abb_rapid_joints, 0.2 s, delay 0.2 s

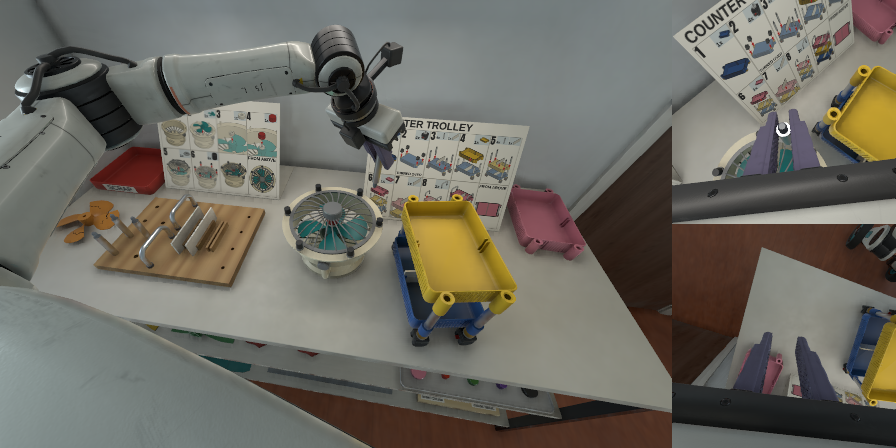R joints 119 36 -117 43 -68 101 159, 577 -407 385, 0 0 -100, -42 91 0, 32. L joints 93 38 -87 94 -108 67 -141, 620 122 279, 52 -21 -83, -36 -93 1, 15. Torso joints 371. Base. Head 23 48. Camera 143 31 599, 62 26 -74, 39 -92 0
T_ROB_R: MoveAbsJ [119.2,35.6,-116.6,42.6,-67.9,101.4,159.0], vmax, fine, tool0;
T_ROB_R: g_MoveTo 32.5;
T_ROB_L: MoveAbsJ [92.7,37.7,-86.9,94.3,-107.6,67.0,-141.0], vmax, fine, tool0;
T_ROB_L: g_MoveTo 14.8;
Set_torso [371.4];
Set_base [0.0,0.0,0.0];
Set_head [23.0,48.0];

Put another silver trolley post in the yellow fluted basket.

T_ROB_R: MoveAbsJ [119.2,35.6,-116.6,42.5,-67.9,101.4,159.0], vmax, fine, tool0;
T_ROB_L: MoveAbsJ [92.9,23.0,-85.9,82.5,-106.9,64.5,-146.1], vmax, fine, tool0;
T_ROB_L: g_MoveTo 0.0;
Set_base [0.1,0.0,0.0];
